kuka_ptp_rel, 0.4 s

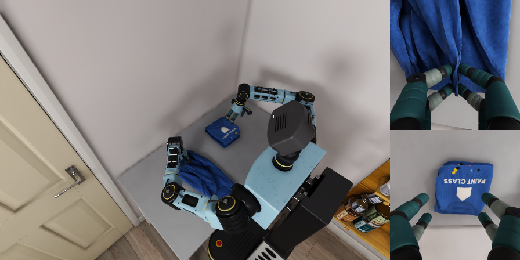R joints 65 69 -66 107 78 -87 -54, 478 -325 180, 11 1 -99, 0 100 1, 80, tips 18 -48 131, 19 48 131, -19 47 131, -19 -48 131. L joints 56 19 -68 68 63 -80 -47, 537 73 41, 1 -14 -99, 0 99 -14, 1, tips 18 11 129, 19 -6 128, -19 -8 129, -19 8 129. Torso joints 746. Base. Camera -25 480 1146, 48 -44 -76, -69 -72 -2

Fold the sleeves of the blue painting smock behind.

R: GRIP(80.1)
L: PTP_REL {A1 0.18, A2 -0.68, A3 -0.32, A4 -1.23, A5 -0.23, A6 -0.19, A7 -0.33}
L: GRIP(0.0)
